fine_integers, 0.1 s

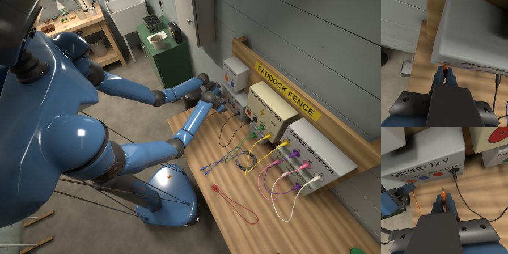R 646 86 153, 51 15 -85, 0 -98 -17, 11. L 716 239 87, 50 -15 -85, 0 -98 18, 11. Base. Camera 278 -511 1024, 12 55 -83, 90 -42 -15
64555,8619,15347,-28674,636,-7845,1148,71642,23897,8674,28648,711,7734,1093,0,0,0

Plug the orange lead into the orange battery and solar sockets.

64614,8596,15311,-28673,637,-7834,0,72739,23838,9019,28547,675,8105,0,-11,0,1
